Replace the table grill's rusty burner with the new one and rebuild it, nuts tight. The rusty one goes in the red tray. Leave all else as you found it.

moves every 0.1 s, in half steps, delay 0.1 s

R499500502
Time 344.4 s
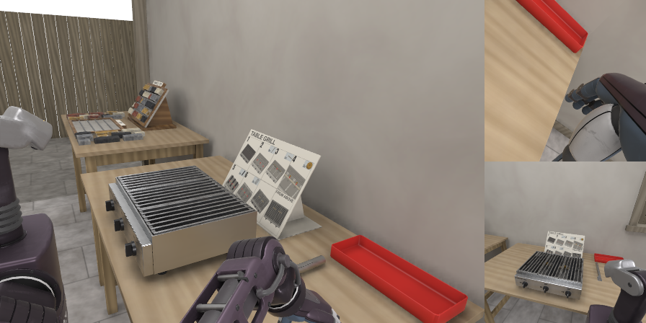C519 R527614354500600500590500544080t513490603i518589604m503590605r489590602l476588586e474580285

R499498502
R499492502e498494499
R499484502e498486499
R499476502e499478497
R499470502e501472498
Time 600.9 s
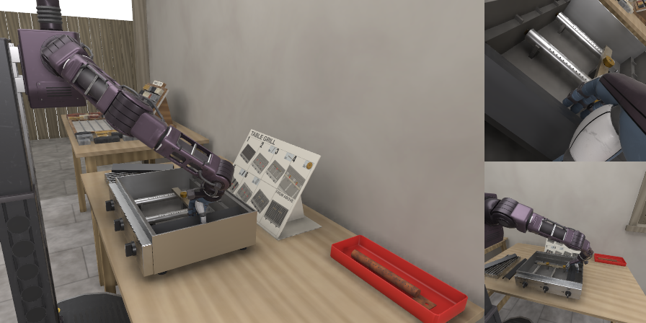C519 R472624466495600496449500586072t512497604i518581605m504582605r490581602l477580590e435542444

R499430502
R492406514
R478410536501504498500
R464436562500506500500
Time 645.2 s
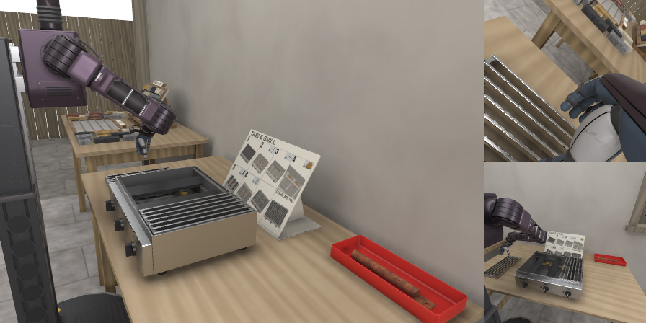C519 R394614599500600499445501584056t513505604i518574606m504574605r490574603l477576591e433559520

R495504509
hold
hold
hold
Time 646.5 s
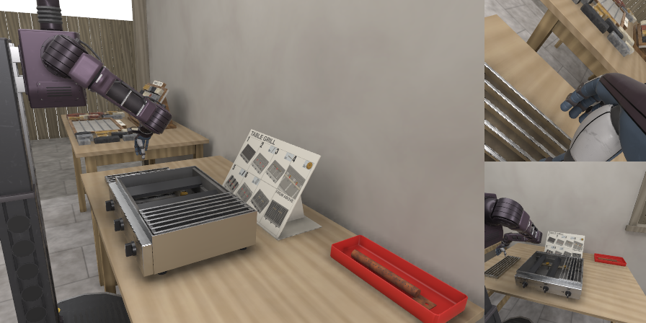C519 R392616603500600499445501584056t513505604i518574606m504574605r490574603l477576591e430559525

R498602499501500498500
R498598499e447542502
R498582499e448536503
R498560499
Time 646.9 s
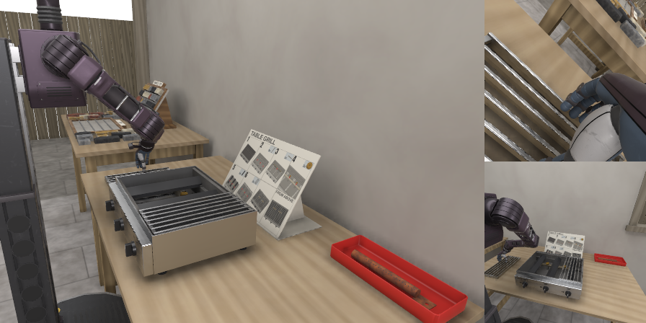C519 R392634603500600499445501584056t513505604i518574606m504574605r490574603l477576591e422566525

R500532500
hold
Rt500505500i500496500m500496501r500496500l500496500
Rl500495500
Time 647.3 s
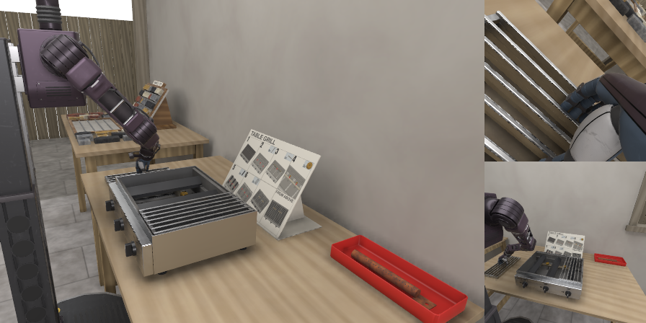C519 R392641603500600501445499584055t513505604i518574606m504571605r490574603l477576591e417569526

Rt500505500i500496500r500496500l500495500
Rt500501500i500495500m500495500r500495500l500495500
Rl500494500
Rt500507500i500498500m500498500r500495500l500497500
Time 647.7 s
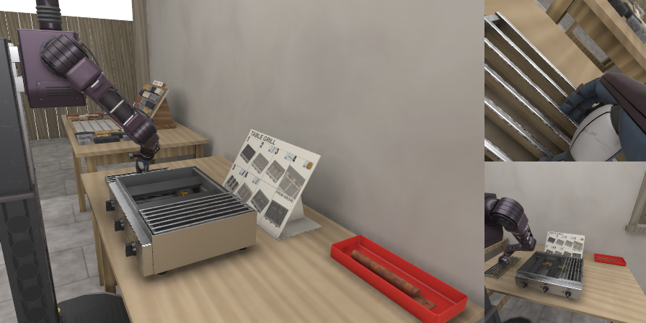C519 R392641603500600502445499584051t513506604i518570606m504569605r490569603l477569592e417570526

Rt501524497i500491499m500495499r500497499
Rt503538490i499483497m500491498r500496499
Rt503542488i499480496m500489498r500495499
Rt503541487i499478495m500487498l500498500
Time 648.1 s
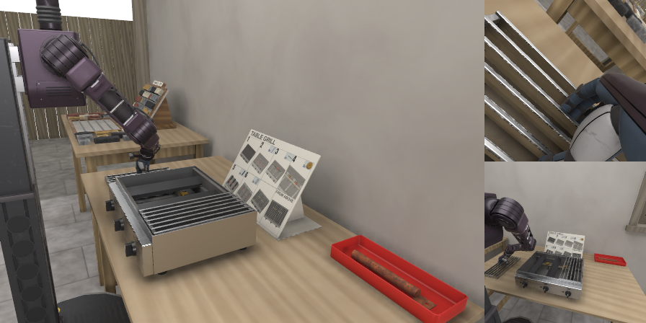C519 R392641603500600502445499584047t513509604i518569605m504569605r489568602l477566592e417570526

Ri500477495
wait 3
R498500499
R498492499
R498480499
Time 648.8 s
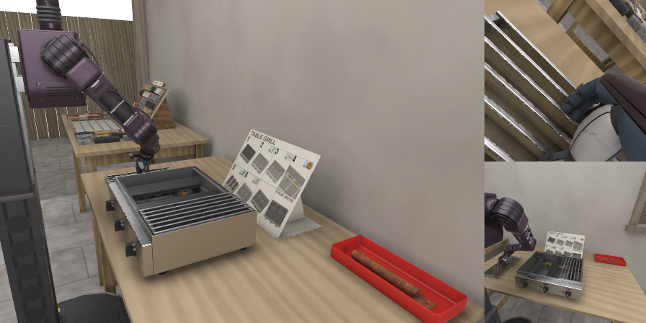C519 R392641603500600501445500584047t513509605i518569605m504569605r489568602l477565592e417570526

R498472499
R499472502
hold
R499484502
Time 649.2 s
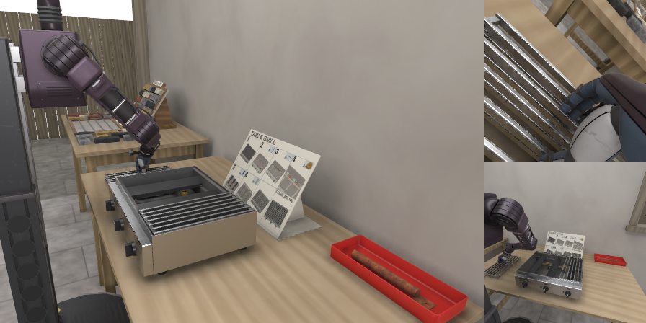C519 R392638603501600500445501584047t513509605i518569605m504569605r489568602l477565592e419569525

hold
hold
hold
hold
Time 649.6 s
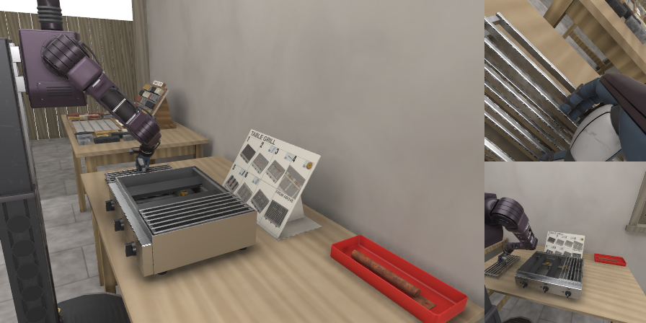C519 R392637603501600500445501584047t513509605i518569605m504569605r489568602l477565592e419568525

hold
R497492498
hold
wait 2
R498472499
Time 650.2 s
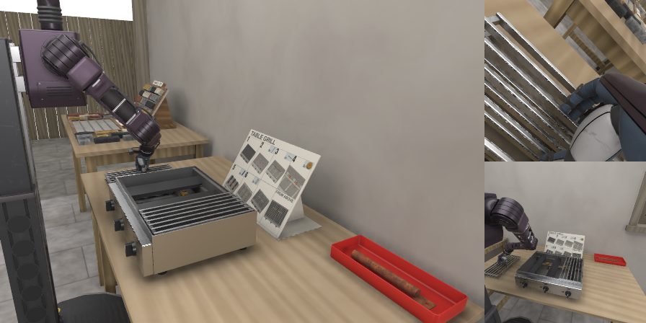C519 R392637603501600500445501584047t513509605i518569605m504569605r489568602l477565592e419568525

R501450494
R511436479
R523434460
R532434445
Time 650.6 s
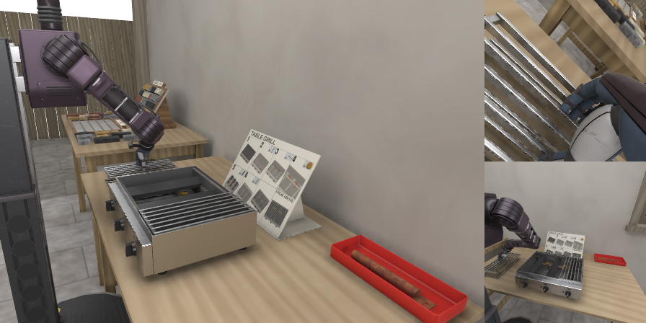C519 R393628600501600500445501584047t513509605i518569605m504569605r489568602l477565592e424567522

R536434435
R539436430
R539438430
R539438430e547464432
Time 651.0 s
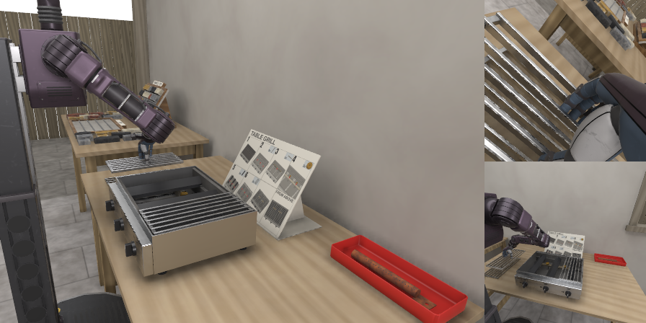C519 R401616587501600500445500584047t513509605i518569605m504569605r489568602l477565592e435563509

R539438430e543460430
R539440430e539458430
R540444428e532458426
R543454423e526458420
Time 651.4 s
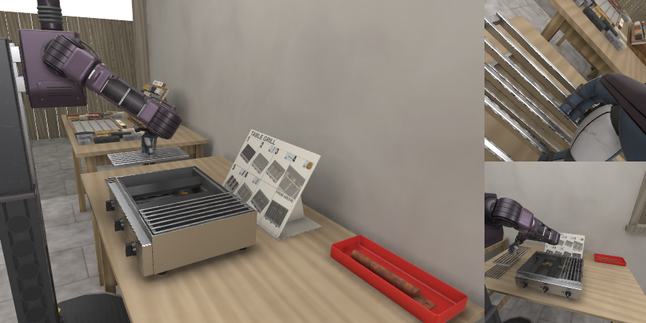C519 R409605573501600500445500584047t513509605i518569605m504569605r489568602l477565592e444556494

R545464420e518458414
R546478418e508462411
R547488416t501541486r501494499e500462408
R545496415500500500500e494462411
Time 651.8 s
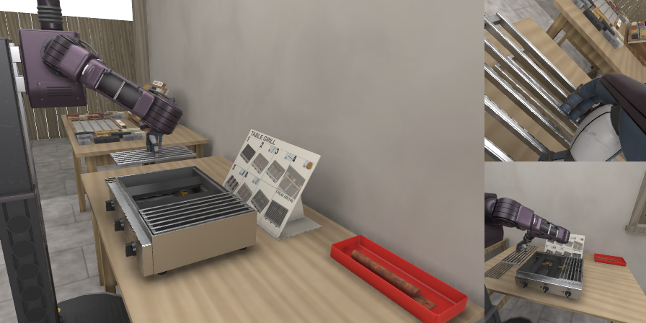C519 R419600556501600500445500584047t513509605i518569605m504569605r489568602l477565592e447548477

R544496417502500501500e489460418
R544496421e485464422
R540496428e483468433
R532502440e484476450
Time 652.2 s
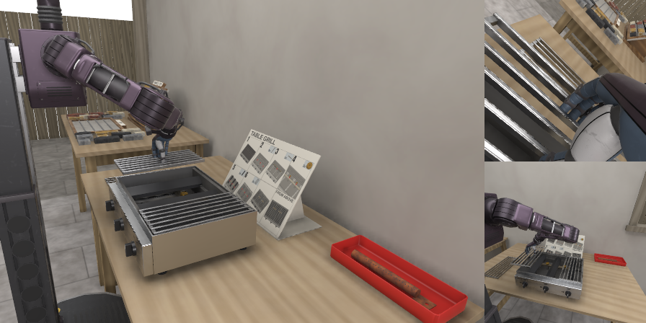C519 R429600540500600501445499584047t512509605i518569605m504569605r490568602l477565592e445541459

R524510454500500500500e485484463
R513522471e488498481
R506530487e494508499
R499520497e498508503
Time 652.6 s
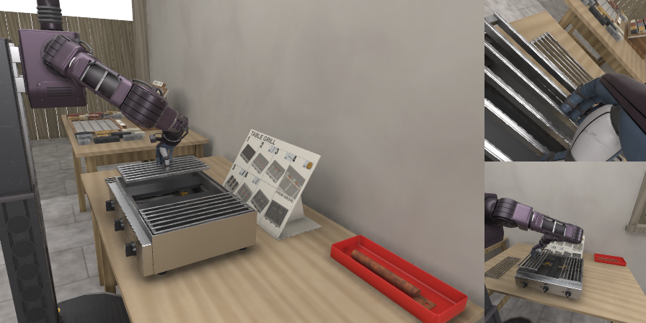C519 R434604531500600502445498584047t512509605i518569605m504569605r490568602l477565592e442538451

Re501502503
R497492501
Rt503541487m500487497
hold
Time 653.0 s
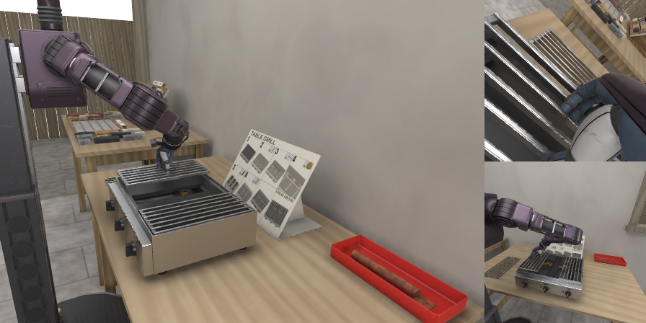C519 R434607531500600501445499584047t512509605i518569605m504569605r490568602l477565592e442539451

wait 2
R498492503
hold
R496490502
hold
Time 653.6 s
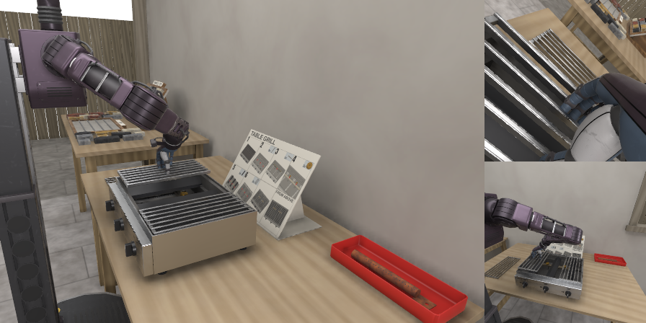C519 R434607531500600501445499584047t512509605i518569605m504569605r490568602l477565592e442539452

R497492501
hold
R497498501
R496508502499502502500t504541486
R496514502497504501500
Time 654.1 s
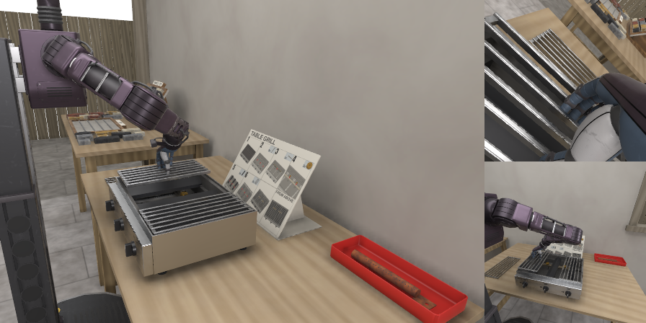C519 R434607531500600501445499584047t512509605i518569605m504569605r490568602l477565592e442539452

R497514501
R496512500
R496512500
R496510500
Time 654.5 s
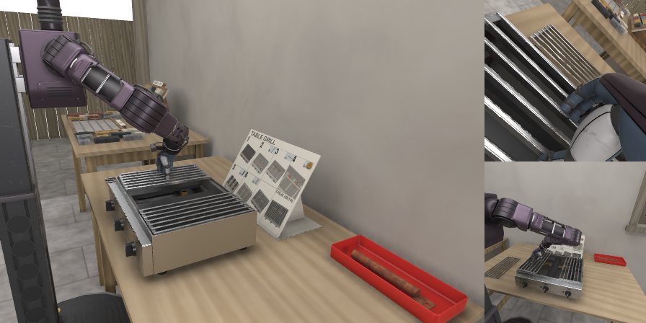C519 R434611531499600501447498585047t513509605i518569605m504568605r490568602l477565592e441541453

hold
R497506501
hold
hold
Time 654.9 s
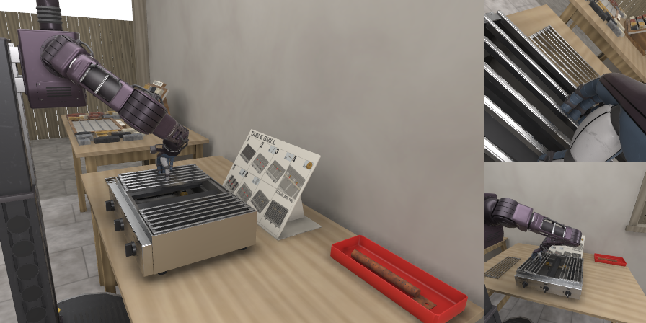C519 R434612531499600503447497585047t513509605i518569605m504568605r490568602l477565592e441542452

R497498501494496499500
R497492501494492499500
R496498502
R497506501
hold
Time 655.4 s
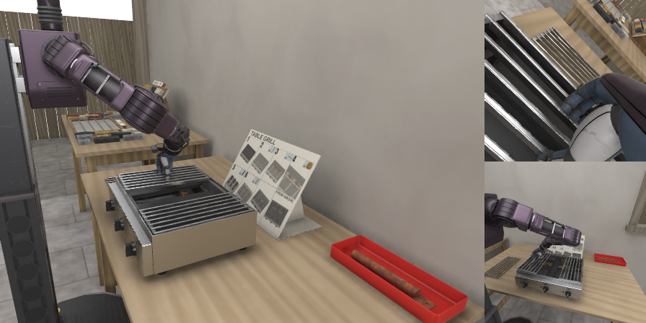C519 R434612531499600502444498583047t514509605i518569605m503568605r490567602l477565592e441542453

hold
R497490501t500541486i499477495
R498476499
R497476501
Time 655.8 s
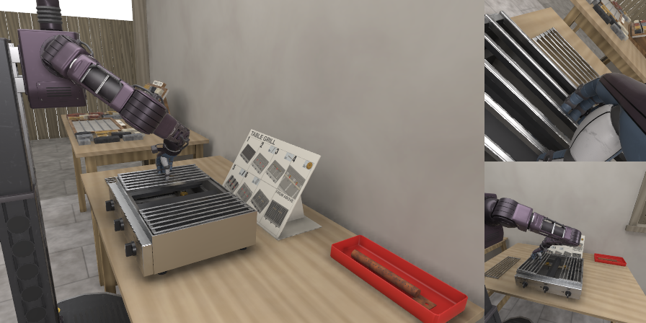C519 R434612531499600502444498583047t514509605i518569605m503568605r490568602l477565592e441542453

R497482501
hold
hold
hold
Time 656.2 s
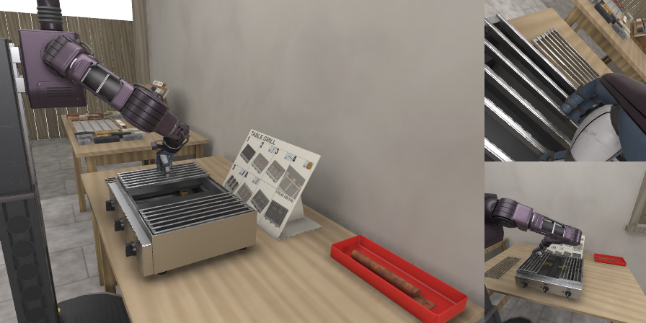C519 R434610531499600500444499583047t513509605i517569605m503569605r490568602l477565592e442541453

R499494502
R497498501499502502500
R496504502
R496506502
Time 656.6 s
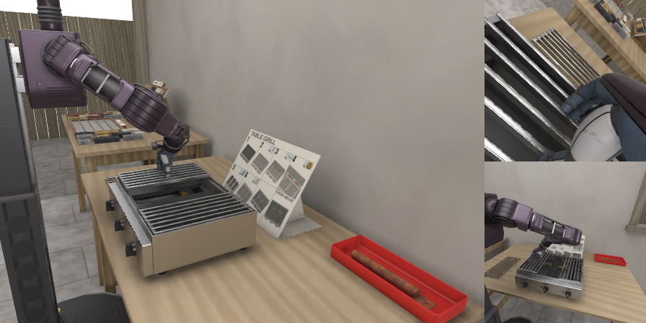C519 R434610531499600500444499583047t513509605i517569605m503569605r490568602l477565592e442541453

R497508501
R497506501
R497502501
hold
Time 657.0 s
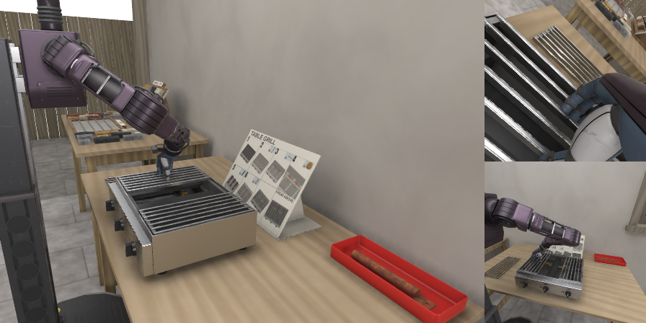C519 R434613531498600500445499583047t513509605i517569605m503569605r490568602l477565592e441543454

hold
R497502501502500501500t500522496i500488499m501493499r500497500
Rt500501500i500500501m500499500r500500501
Rt500498500i500502500m500502500r500502500l500502500
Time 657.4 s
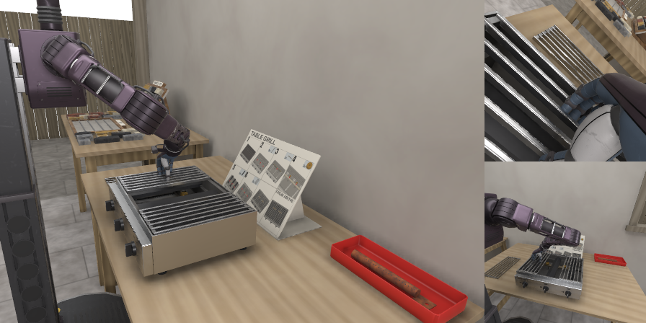C519 R434613531498600500445499583047t513509605i517569605m503569605r490568602l477565592e441543454

Rt500496500i500504500m500504500r500504500l500505500
Rt500491499i500508499m500509500r500509499l500510500
Rt500494500m500510500r500506500l500507500
Rt500499500i500501500m500510500r500501500
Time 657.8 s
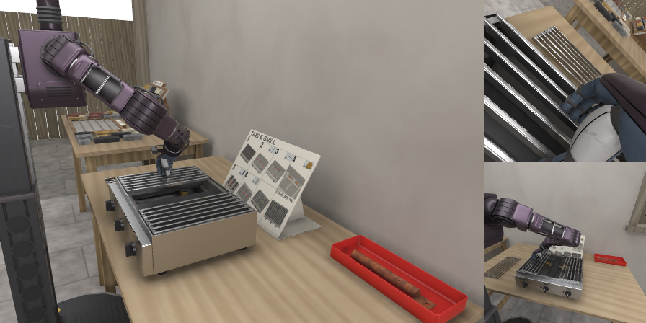C519 R434613531498600501445498583056t512504604i517574606m503571605r490573602l477570592e441543453

Ri500497500m500510499l500501500
R493480507t501503500i500498500m500502500l500502500
R488440516t501511500i500495500m500498500
R477430540498500499500t501519499i500491500m500493500e518476513
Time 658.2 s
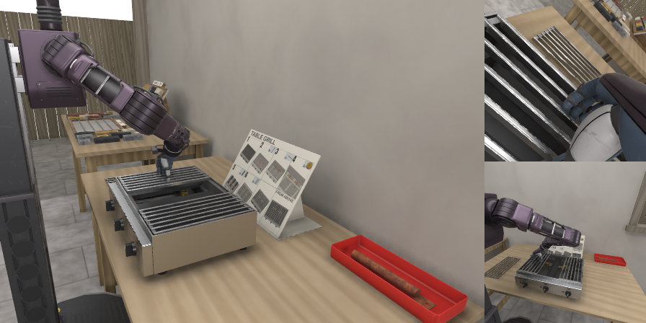C519 R433612531498600501445498583058t512504605i517574605m503575605r490574602l477575592e441542453

R460458569t500498500i501500500m500499500e523502550
R447486594499500497500e524528579
R440498604i500505500e520538593
R441504602499502497500
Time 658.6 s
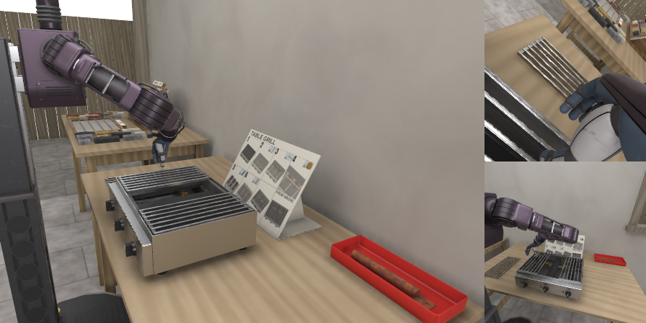C519 R426603543499600500445499583050t513510605i518572605m503572605r490574602l477575592e445542462

R441510600
R442518598
R442524598
R443530596
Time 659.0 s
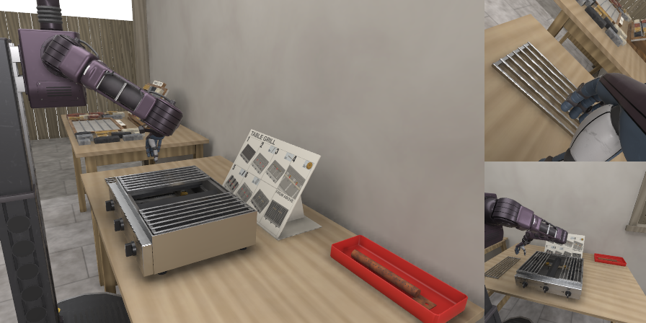C519 R415605564500600499445500584056t513505605i517574605m503573605r490574602l477575592e446551483

R441532595
R441534595
R441534595
R443534596
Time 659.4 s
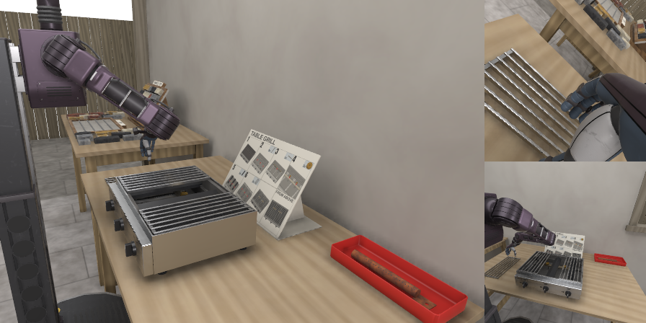C519 R403611584500600499446501584056t513505605i517574605m503573605r490574602l477575592e440559504

R444534595
R456526574
R477512537
hold
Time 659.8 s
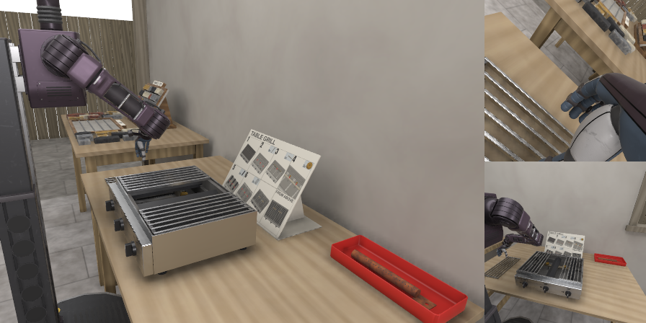C519 R392618602500600499445501584056t513505605i517574605m503573605r490574602l477575592e428563522

hold
hold
hold
hold
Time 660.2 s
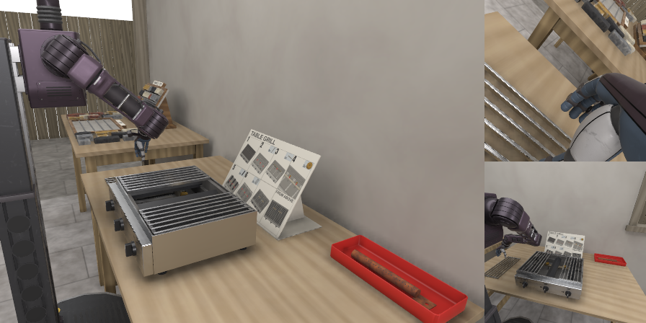C519 R392618603500600500446500584056t513505605i517574605m503573605r490574602l477575592e427563523

R500502500
hold
R500502500
hold
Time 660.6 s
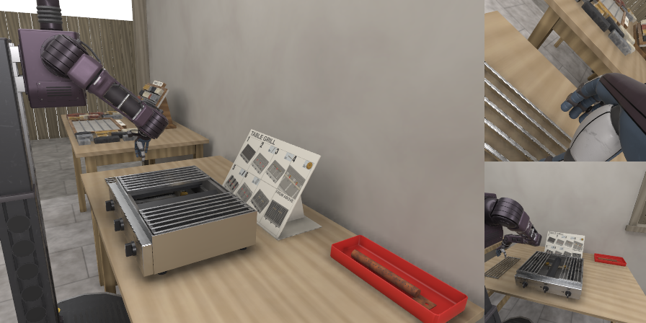C519 R392618603500600500446500584056t513505605i517574605m503573605r490574602l477575592e427563523

hold
hold
R497540501
R499580502
R499602502
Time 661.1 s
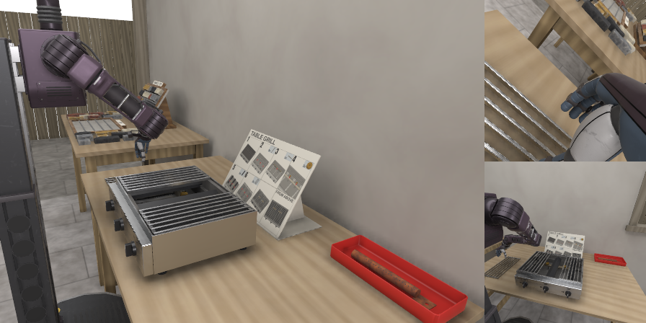C519 R392621603500600500445500584056t513505605i517574605m503573605r490574602l477575592e426564523

R498598503500498500500
R497584501
R498558499501500498500
R498532499
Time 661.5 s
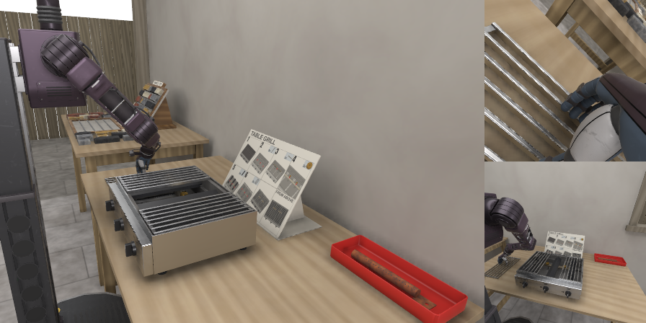C519 R392641604499600499445500583056t513505605i517574605m503573605r490574602l477575592e416569527

hold
Rt500504500i500495500m500496501r500496500l500496500
Rl500495500
Rt500504500i500495500r500495500l500496500
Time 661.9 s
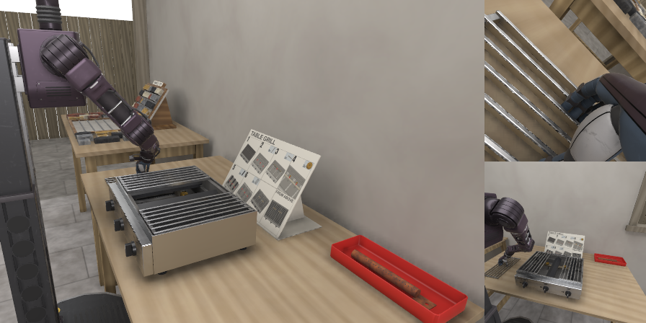C519 R391644604500600501445499583052t513506605i517571605m503571605r490572602l478572592e414570527

R501508498t500499500i501500500m500495500r500495500l499500499
Ri500501500r500495500l499502498
Rm500495500r500498500
Rt500515499i500492500m500497500l499497498
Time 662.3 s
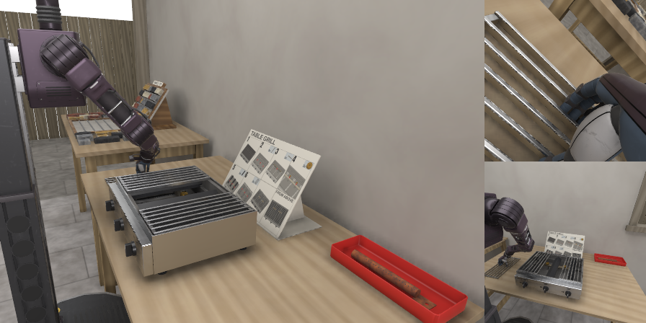C519 R391644604500600502445498583052t513505605i518570605m503569605r490568602l478569593e414570527

Rt502531494i500484498m500493499r500497499
Rt503542488i500479496m500490498r500495499
Rm500489498r500494499
Rt503541487i499476495m500486497l500497500
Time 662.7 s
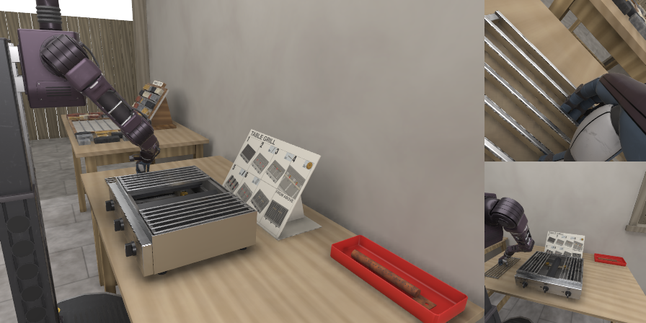C519 R391644604500600502445499583047t513509605i518569605m503569605r489568602l477566591e414571527

Rt503540487
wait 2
R500500500
R500490500
R500480500e519488500
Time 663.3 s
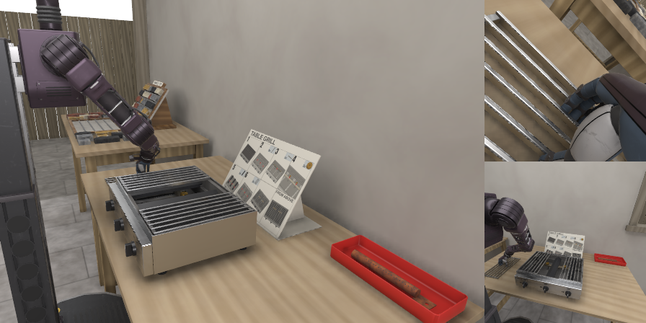C519 R391644604500600501445499583047t513509605i517569605m503569605r489568602l477563591e414570527

R500472500
R499472502
hold
R497484501
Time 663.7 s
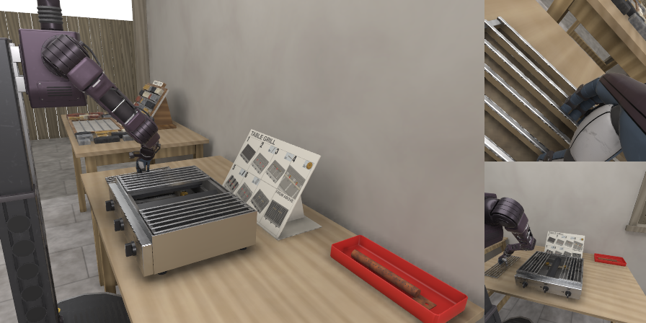C519 R392641604500600500445500583047t514509605i517569606m503568605r489567602l477563591e417569527

hold
hold
Rt501540487r501494499
R500482500
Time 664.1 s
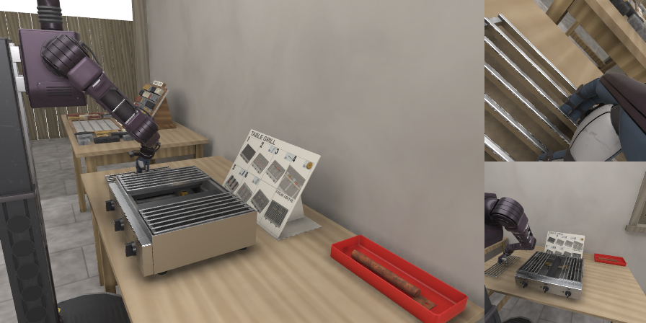C519 R392640604500600500445500583047t514509605i517569606m503568605r489568602l477563591e417569526

R499460497
R506442487
R513434471
R527434453
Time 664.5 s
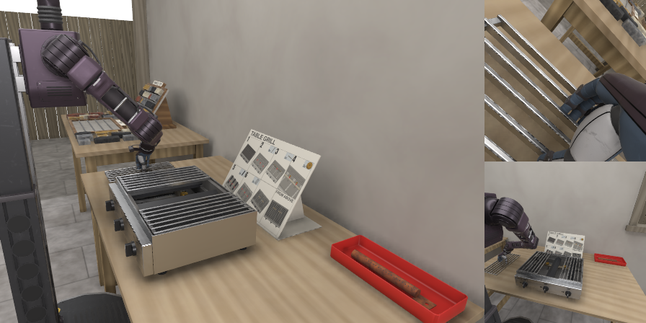C519 R393632602500600500445500584047t514509605i517569606m503568605r490567602l477563591e421567524

R532434440t500540487
R537434433
R538434432
R538436432
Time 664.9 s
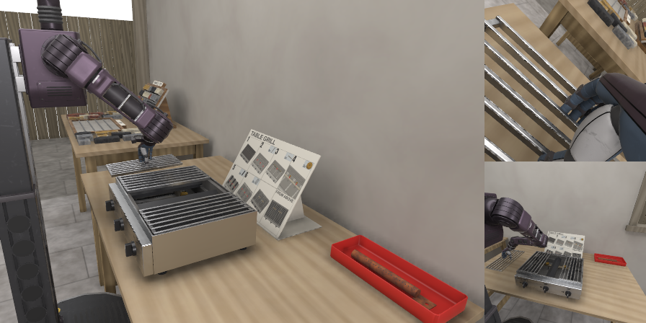C519 R400620590501600500445500584047t513509605i517569606m503568605r490568602l477563591e433564512

R536436431
R538436432
R535436432e538458434
R539442430e534454429
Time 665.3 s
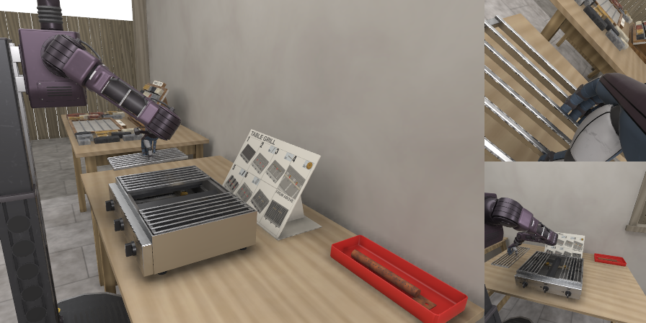C519 R408608576501600500445500584047t513509605i517569606m503568605r490568602l477563591e442557497

R541450426e527456422
R544464421e517458416
R544478417e509460414
R545488415e501462411
